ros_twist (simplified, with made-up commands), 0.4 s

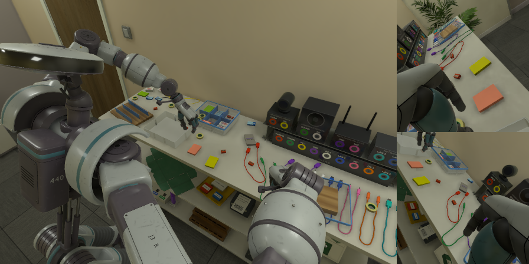R 392 -567 199, 1 -1 -100, 87 50 0, 46, tips 21 13 153, 21 103 154, 8 55 93. L 624 -1 91, 1 0 -100, -7 100 0, 18, tips 21 -31 153, 23 -85 155, 9 -54 93. Base. Camera -162 -666 943, 60 46 -65, 58 -82 -5

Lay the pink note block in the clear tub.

right_twist: {linear: {x: 0.000, y: 0.000, z: 0.000}, angular: {x: 0.00, y: 0.00, z: 0.00}}
right_gripper: {position: 0.046}
right_thumb: {thumb_x: 0.000, thumb_y: 0.000, thumb_z: 0.000}
right_index: {index_x: 0.000, index_y: 0.000, index_z: 0.000}
right_middle: {middle_x: 0.000, middle_y: 0.000, middle_z: 0.000}
left_twist: {linear: {x: -0.110, y: -0.134, z: -0.042}, angular: {x: -0.01, y: 0.01, z: 0.02}}
left_gripper: {position: 0.018}
left_thumb: {thumb_x: 0.000, thumb_y: 0.000, thumb_z: 0.000}
left_index: {index_x: 0.000, index_y: 0.000, index_z: 0.000}
left_middle: {middle_x: 0.000, middle_y: 0.000, middle_z: 0.000}
cmd_vel: {linear: {x: 0.000, y: 0.000}, angular: {z: 0.000}}
